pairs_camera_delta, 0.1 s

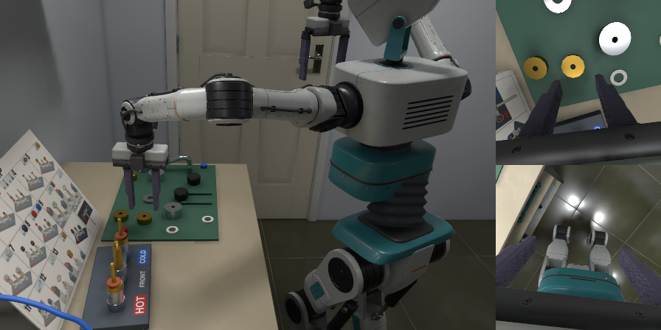R 224 -280 1312, -6 89 45, 86 -18 48, 128. L -272 102 1123, -5 89 45, 100 5 2, 52. Base. Camera 685, 6 -89 -45

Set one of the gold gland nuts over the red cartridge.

L: position x=-6 y=+6 z=+21 rotation rx=-0.7 ry=+7.4 rz=+3.8
